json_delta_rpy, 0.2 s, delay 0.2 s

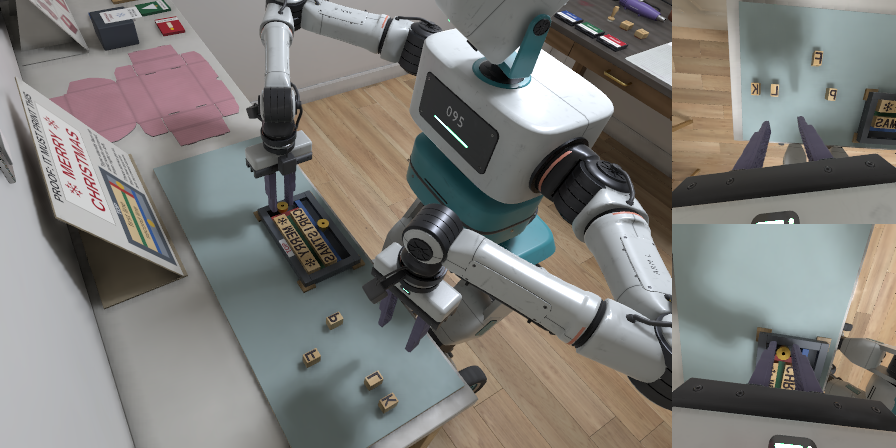R 414 -179 847, 0 0 -100, -100 -6 0, 29. L 375 233 911, 0 0 -100, 27 -96 0, 51. Base. Camera 692 503 1626, -35 -56 -75, -88 47 7

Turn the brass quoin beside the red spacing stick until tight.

{"right": {"position": {"x": 1.0, "y": 1.7, "z": -0.1}, "rotation": {"roll": 0.0, "pitch": 0.0, "yaw": 16.4}, "grip": 0.15}}
